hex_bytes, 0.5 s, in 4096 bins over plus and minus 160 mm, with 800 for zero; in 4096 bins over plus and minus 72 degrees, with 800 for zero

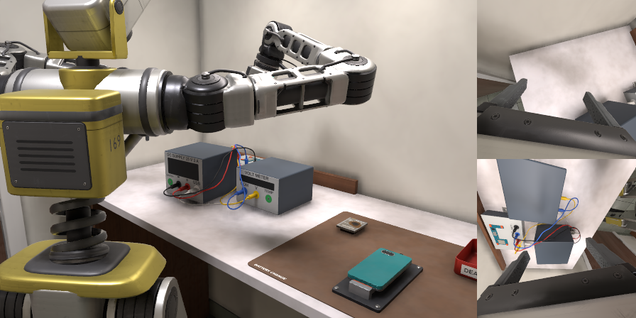R 34 163 1096, -31 94 12, -36 0 -93, 110. L -349 266 1239, -13 87 48, 96 0 26, 110. Base. Camera 435, 0 26 96, 100 0 0

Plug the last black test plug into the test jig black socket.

done
